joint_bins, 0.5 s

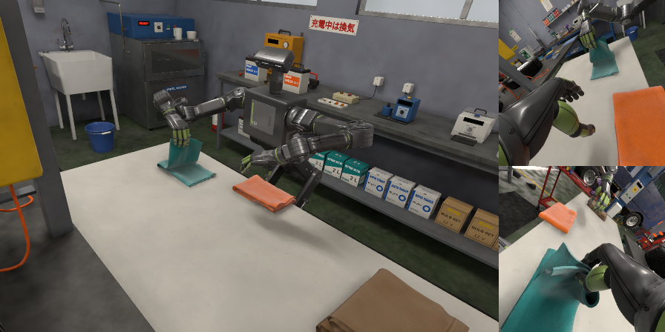R joints 63 33 -36 89 98 -94 -41, 482 -124 946, -2 15 -99, 0 99 15, 1, tips 17 43 122, 21 60 127, 3 58 126, -13 51 122, -28 52 110. L joints -45 105 46 97 148 -60 -55, 435 293 967, -3 -30 -95, -46 85 -26, 67, tips 15 -6 124, 21 -88 125, 4 -88 125, -13 -88 122, -27 -87 110. Torso joints 312. Base. Camera 1200 983 1549, -64 -61 -47, -72 69 8

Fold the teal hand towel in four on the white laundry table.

128 128 128 128 128 128 128 0 128 128 128 128 128 128 128 128 128 128 128 128 128 128 128 128 128 128 128 128 128 128 179 128 128 128 128 128 128 128 128 128 128 128 128 128 128 128 128 128 128 128
